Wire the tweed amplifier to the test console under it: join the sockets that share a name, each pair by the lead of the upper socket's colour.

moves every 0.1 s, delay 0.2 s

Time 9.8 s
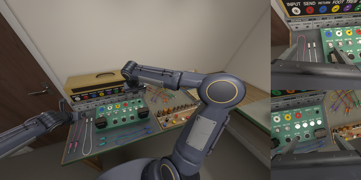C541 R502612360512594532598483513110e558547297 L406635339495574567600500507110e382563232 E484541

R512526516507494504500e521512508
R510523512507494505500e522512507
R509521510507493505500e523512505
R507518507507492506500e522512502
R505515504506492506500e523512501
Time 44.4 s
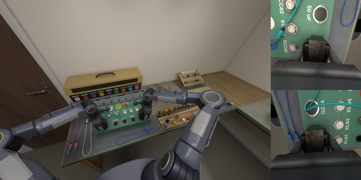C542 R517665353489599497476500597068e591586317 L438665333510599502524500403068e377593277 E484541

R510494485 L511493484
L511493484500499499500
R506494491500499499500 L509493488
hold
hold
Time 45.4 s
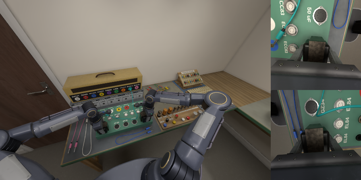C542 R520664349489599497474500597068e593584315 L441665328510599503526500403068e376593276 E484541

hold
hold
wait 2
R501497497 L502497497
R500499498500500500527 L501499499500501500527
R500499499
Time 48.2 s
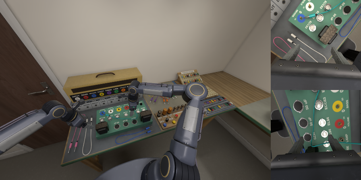C541 R488649353485599498490501600067e572580328 L421641327522593528578500437095e369581245 E484541

R447505503500514504500e457506513 L466492497511471496500
R448506503500515504500e457507510 L468493497511473497500
R449506503501516504500e458507507 L472493497510475498500
R452506504502516505500e460507505 L479494497508481499500
R458506504502514504500 L486496498505488500500
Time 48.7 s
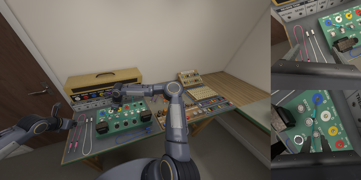C541 R459652356479598503518501598028e549584337 L403637326508583555599500487095e374575222 E484541

R473510502501510503500 L493498499502494500500
R488512501
R498507501
L502498499
R501499499
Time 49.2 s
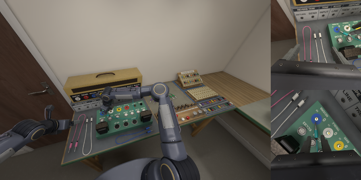C541 R443658358476597509535500594028e533587339 L397636326499580560600499503095e379569217 E484541

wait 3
L502499499
R502499500
L502499500
hold
hold
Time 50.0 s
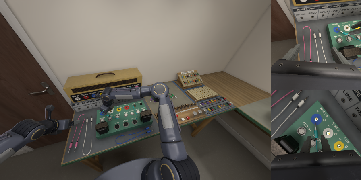C541 R443658358476597509535500594028e533588339 L397636326499580560600499503095e379569217 E484541

hold
R501500499501500504500
R500501500503499508500
R500503501504497511500
R498504500505495514500
R498504500505495517500
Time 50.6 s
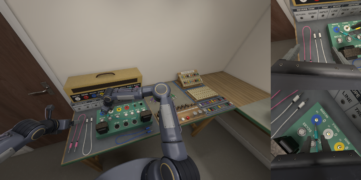C541 R443658358470595511535500594028e536587339 L397636326499580560600499503095e379569217 E484541

R498504500505495518500e528515505
R498504501504494517500
R498505500504495516500
R499511500503496513500 L501499499
R500518499501497508500
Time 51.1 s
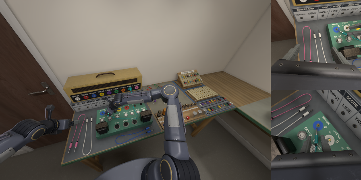C541 R441661358443581515525500597028e550593341 L397636326499580560600499503095e379569217 E484541

R500518499501499504500
R501514499
R501507498500500500500
R501502499
hold
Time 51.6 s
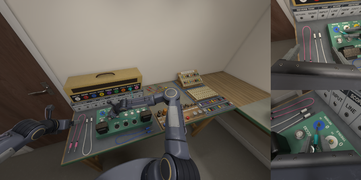C541 R440669358432571515521500598028e554600343 L397636326499580560600499503095e379569217 E484541

R501501499500500499472
hold
hold
R501501500500500500500
hold
hold
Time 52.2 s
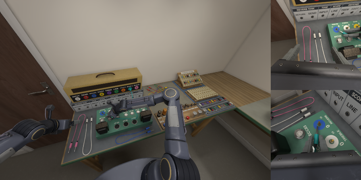C541 R440669358432572515521500598013e553600343 L397636326499580560600499503095e379569217 E484541

hold
hold
R501489499
R503476499e506492497
R511464499e516486493
R523460499500501500500e525482489
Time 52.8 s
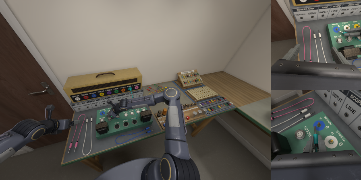C541 R440666358432572515521500598013e554599342 L397636326499580560600499503095e379569217 E484541

R536466501499505499500
R546475504499510497500
R552486510498518495500
R555494515497526494500e519460469
R555499517496531493500e511465471
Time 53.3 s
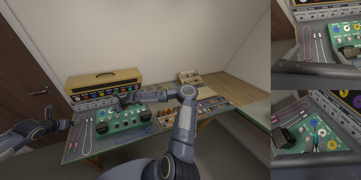C541 R458649360436574522533500595013e568587334 L397636326499580560600499503095e379569217 E484541

R555501518495532492500
R555501518494532493500
R554502518493532494500
R552504523493531495500e502492492
R543507530494528496500e500503504
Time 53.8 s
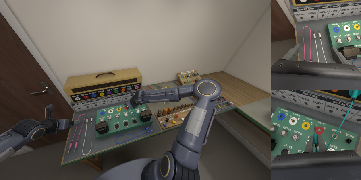C541 R488649369466584543580501561013e574568318 L397636326499580560600499503095e379569217 E484541

R523513539496519498500
R504518546498510499500
R492520547499504499500
R487520544e482533530
R488524535
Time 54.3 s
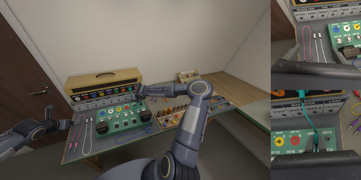C541 R502656389487589544596501527013e572572323 L397636326499580560600499503095e379569217 E484541

R492526522
R495523512
R498518506
R500511502
hold
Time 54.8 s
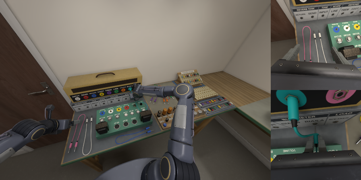C541 R498669403487589544596500527013e564586335 L397636326499580560600499503095e379569217 E484541

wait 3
R501501499
R500502502
R499503505
R499503506
R499504507501500500500
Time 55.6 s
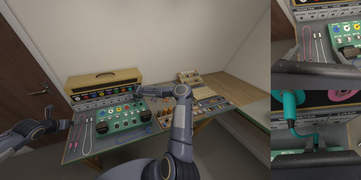C541 R497671404487589545596500527013e563588336 L397636326499580560600499503095e379569217 E484541

R500506506507500502500
R500507505513500504500e503499499
R500507504515500505500e504500499
R500507504514500505500
R499506506510500504500
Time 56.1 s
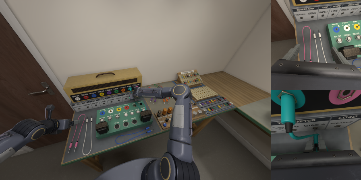C541 R497672408485583554596500527013e563588337 L397636326499580560600499503095e379569217 E484541

R498506508505499502500
R497505513
R495505519501500501500
R493505526
R493505528
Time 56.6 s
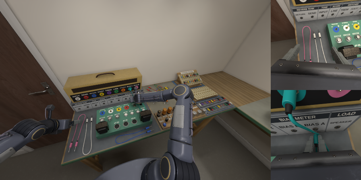C541 R496673409482573565596500528013e564589338 L397636326499580560600499503095e379569219 E484541

R494505522
hold
R497504512
hold
hold
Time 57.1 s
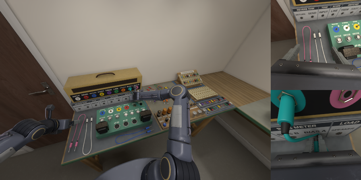C541 R495674414482573565596500527013e561591339 L397636326499580560600499503095e379569218 E484541

hold
R497503512
R496503514
hold
hold
hold
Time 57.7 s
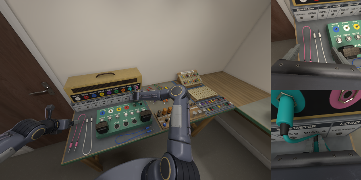C541 R494674415482574565596500527013e561591339 L397636326499580560600499503095e379569219 E484541

R496503515
R495503517
R495503517
hold
hold
R498501508
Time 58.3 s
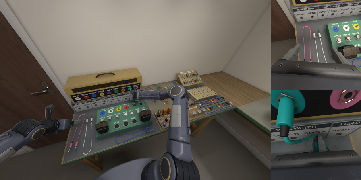C541 R494674416482574565596500527012e560591340 L397636327499580560600499503095e379569219 E484541

R500500501502499501510
R500500499
hold
hold
hold
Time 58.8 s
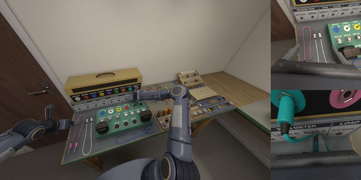C541 R495673413482573566596500527012e562590338 L397636326499580560600499503095e379569217 E484541

hold
R502501501
R503502498499500500500
R504504494497500500500
R504505491496500499500
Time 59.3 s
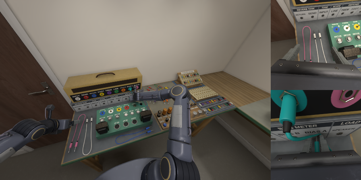C541 R495673413481573566596500527022e562590338 L397636326499580560600499503095e379569217 E484541

R504504491496500499500
R503503494
hold
hold
hold
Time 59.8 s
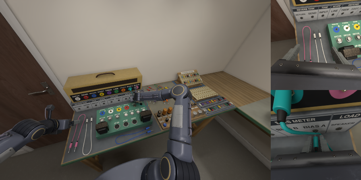C541 R496675410482576563596500527022e562589337 L397636326499580560600499503095e379569217 E484541

R501501497496500498500
R502501496493500498500
R502500496491500498500
R502499496492500498500
R500500496495499499500
hold
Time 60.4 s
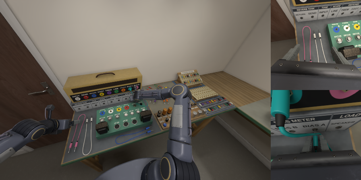C541 R497675409484581556596500527022e561588337 L397636326499580560600499503095e379569217 E484541

hold
R501500499500500500478
hold
hold
hold
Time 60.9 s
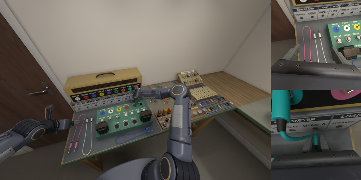C541 R496675408484584553596500528022e561588337 L397636326499580560600499503095e379569217 E484541

hold
hold
hold
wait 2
R501501499503500501500
R501502498506500502500
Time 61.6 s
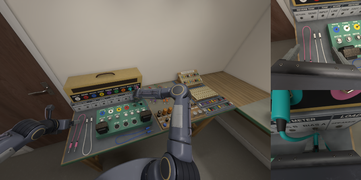C541 R496675408484584553596500528013e561588337 L397636326499580560600499503095e379569217 E484541

R501502498507500502500
R501502499507500502500
hold
hold
R500501501
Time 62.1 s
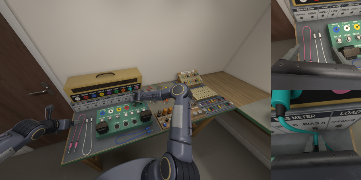C541 R497676408482577561596500528013e562587336 L397636326499580560600499503095e379569217 E484541

R499501504
R498500508
R497500511
R496500515
R495500520
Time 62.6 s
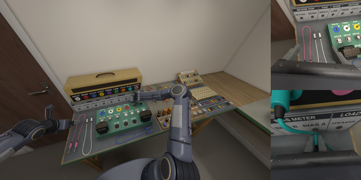C541 R496676410482577561596500528013e561588337 L397636326499580560600499503095e379569217 E484541

R495500518502500501500
hold
hold
hold
R499500503
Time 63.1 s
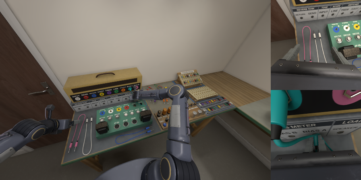C541 R495676414483577561596500527013e559590339 L397636326499580560600499503095e379569218 E484541

R500500499501500501510
hold
R500500499
hold
hold
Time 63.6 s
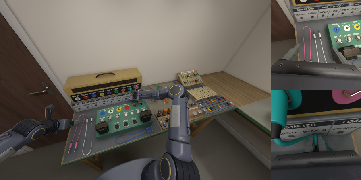C541 R495676413483577562596500527013e559590338 L397636326499580560600499503095e379569217 E484541

hold
hold
R502501497
R503501494
R504500493
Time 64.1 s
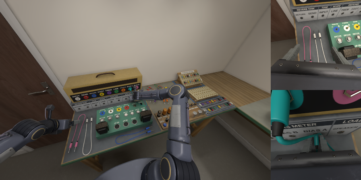C541 R495676413482576562596501527022e559589338 L397636326499580560600499503095e379569217 E484541

R504499494
R503500496500500500500
R501500498
hold
hold
